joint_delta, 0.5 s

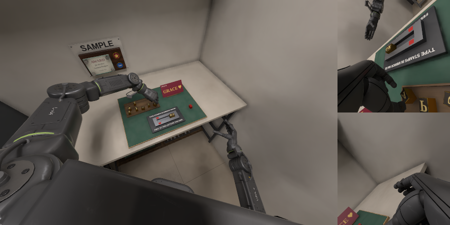R joints -17 17 -4 102 -48 9 146, 485 -191 74, 61 78 -10, 79 -61 7, 81, tips 13 -10 103, 18 89 104, 3 90 105, -11 90 102, -24 88 86. L joints 71 44 -94 64 129 -53 -111, 583 227 59, 32 -8 -94, 23 97 0, 17, tips 12 -18 104, 13 -60 106, 5 -36 62, -9 -34 55, -18 -32 49. Torso joints 763. Base. Camera 124 18 623, 57 14 -81, 23 -97 0

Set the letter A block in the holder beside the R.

L490494503487500504491501t500499500i500501500m500500500r500501500l500499501 B500500500
